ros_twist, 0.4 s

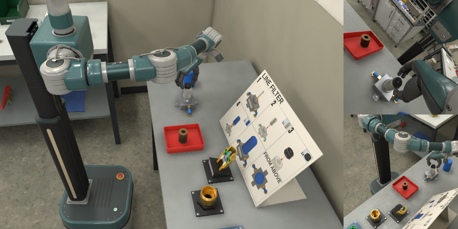R 502 92 118, -1 1 -100, -90 -43 0, 40, tips 15 19 124, 24 74 125, 6 74 125, -10 40 66, -22 39 60. Base. Camera 425 -958 968, 1 71 -70, 100 0 1

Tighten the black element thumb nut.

twist: {linear: {x: 0.002, y: -0.001, z: 0.000}, angular: {x: -0.01, y: 0.00, z: 0.01}}
gripper: {position: 0.041}
thumb: {thumb_x: 0.000, thumb_y: 0.000, thumb_z: 0.000}
index: {index_x: 0.000, index_y: 0.000, index_z: 0.000}
middle: {middle_x: 0.000, middle_y: 0.000, middle_z: 0.000}
ring: {ring_x: 0.000, ring_y: 0.000, ring_z: 0.000}
little: {little_x: 0.000, little_y: 0.000, little_z: 0.000}
cmd_vel: {linear: {x: 0.000, y: 0.000}, angular: {z: 0.000}}
